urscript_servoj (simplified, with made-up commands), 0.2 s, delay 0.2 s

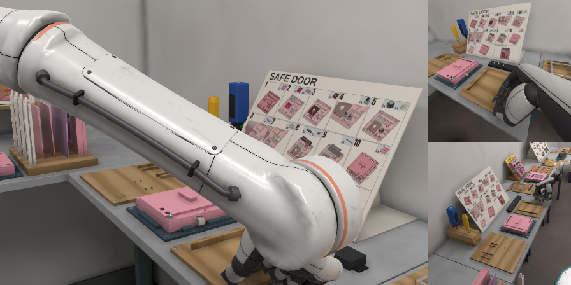R joints 109 38 79 20 98 -95, 76 -574 21, 45 43 -78, 69 -73 0, 0, tips 25 54 154, 26 77 157, 9 62 97, -14 58 86, -31 57 78. Torso joints 285. Base. Camera -509 -517 362, 97 -2 -25, -2 -100 1
servoj([1.8981, 0.6556, 1.3833, 0.3558, 1.7184, -1.6619])
rq_move(255)
set_thumb([0.025, 0.054, 0.154])
set_index([0.026, 0.077, 0.157])
set_middle([0.009, 0.062, 0.097])
set_ring([-0.014, 0.058, 0.086])
set_little([-0.031, 0.057, 0.078])
set_torso([0.285])
set_base([0.000, 0.000, 0.0000])

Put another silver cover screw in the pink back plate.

servoj([1.8628, 0.5054, 1.5180, 0.3943, 1.5938, -1.6177])
set_thumb([0.025, 0.056, 0.154])
set_index([0.026, 0.074, 0.155])
set_little([-0.030, 0.057, 0.078])
